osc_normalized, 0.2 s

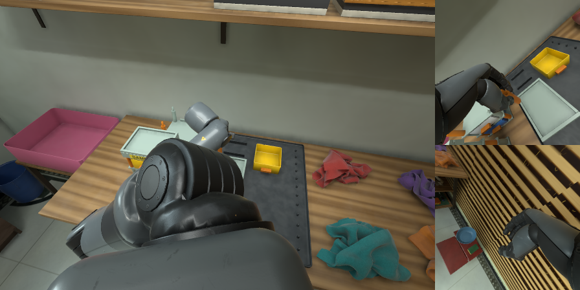R 380 -562 336, 0 3 -100, 100 6 0, 28, tips 17 24 124, 25 69 125, 6 68 125, -13 41 67. L 167 625 204, 2 3 -100, -50 -86 -4, 8, tips 17 -36 122, 25 -61 124, 6 -60 124, -14 -43 56. Base. Head 80 45. Camera 64 80 750, 12 69 -71, 99 -17 0

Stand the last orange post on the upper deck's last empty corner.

[0.000, 0.000, 0.000, 0.000, 0.000, 0.000, 0.43, 0.000, 0.000, 0.000, 0.000, 0.000, 0.000, 0.000, 0.000, 0.000, 0.000, 0.000, 0.000, -0.201, 0.185, 0.083, 0.005, -0.007, 0.236, 1.00, 0.000, 0.000, 0.000, 0.000, 0.000, 0.000, 0.000, 0.000, 0.000, 0.000, 0.000, 0.000, 0.000, 0.000, 0.000, 0.000, 0.000]
